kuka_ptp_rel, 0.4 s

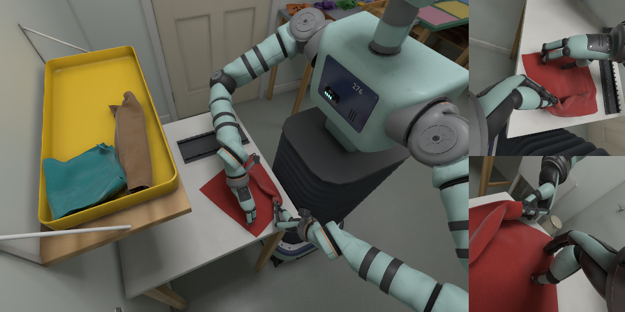R joints 64 25 -70 94 83 -60 6, 409 85 15, 0 0 -100, 6 100 0, 47, tips 12 9 105, 18 69 106, 3 69 105. L joints 42 76 -77 129 68 -17 114, 312 113 39, -28 -93 -25, -67 0 74, 0, tips 13 -44 103, 22 -39 105, 5 -43 107. Torso joints 226. Base. Camera 583 335 709, -26 -53 -80, -91 41 3

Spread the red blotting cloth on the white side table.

R: PTP_REL {A1 -0.24, A2 -0.12, A3 -0.05, A4 -0.38, A5 -0.43, A6 0.22, A7 0.19}
R: GRIP(47.5)
